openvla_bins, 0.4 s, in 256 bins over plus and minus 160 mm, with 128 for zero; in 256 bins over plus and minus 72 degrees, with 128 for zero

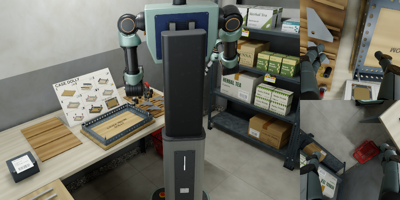R 465 -192 1780, 6 89 46, -100 5 3, 126, tips 0 -75 146, 12 74 147, -12 74 147. L -65 18 1733, 6 89 46, -65 38 -65, 110, tips 0 65 146, 12 -63 147, -12 -63 147. Base. Camera 895, -6 -89 -46

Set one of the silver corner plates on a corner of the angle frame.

128 128 128 128 128 128 255 128 128 128 128 128 128 128 128 128 151 97 196 125 93 110 170 128 122 128 128 141 127 128 140 128 128 128 128
